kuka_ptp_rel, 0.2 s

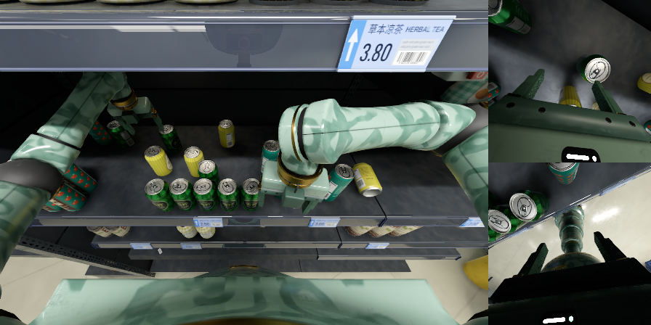R joints 84 30 -82 136 132 -121 -22, 255 -89 177, 0 0 -100, -18 -98 0, 89. L joints 60 37 -38 73 94 -125 72, 568 359 145, 20 4 -98, 19 -98 0, 92. Torso joints 691. Base. Head 0 50. Camera 89 0 525, 64 0 -77, 0 -100 0

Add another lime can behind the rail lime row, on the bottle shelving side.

R: PTP_REL {A1 0.05, A2 -0.13, A3 -0.04, A4 -0.04, A5 0.01, A6 0.01, A7 0.09}
L: PTP_REL {A1 4.07, A2 -6.58, A3 -2.61, A4 -7.69, A5 -4.25, A6 1.09, A7 5.16}
